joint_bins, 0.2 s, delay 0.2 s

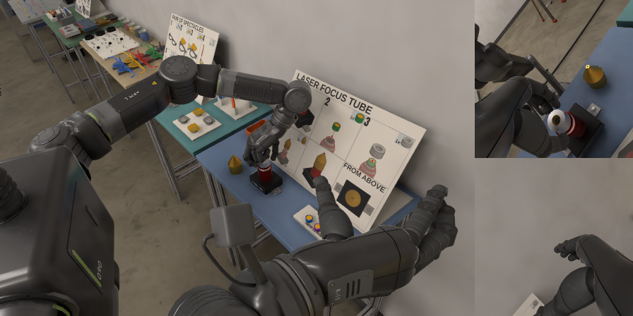R joints 63 61 -21 131 -129 67 -58, 469 -212 472, 59 79 -18, 80 -59 6, 96, tips 15 -12 123, 21 106 124, 4 106 125, -13 107 122, -28 104 102. L joints 96 31 -111 60 118 -110 -156, 476 280 101, 0 0 -100, 100 -6 0, 40, tips 15 -19 124, 24 -74 125, 7 -74 125, -10 -40 66, -21 -39 60. Torso joints 325. Base. Camera 297 -415 756, 11 74 -66, 95 -27 -14

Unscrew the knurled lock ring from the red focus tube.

128 128 128 128 128 128 128 255 128 128 128 128 128 128 128 128 128 128 128 128 128 128 128 128 128 128 128 128 128 128 98 128 124 128 128 130 128 128 130 129 128 128 128 128 129 128 128 128 128 128
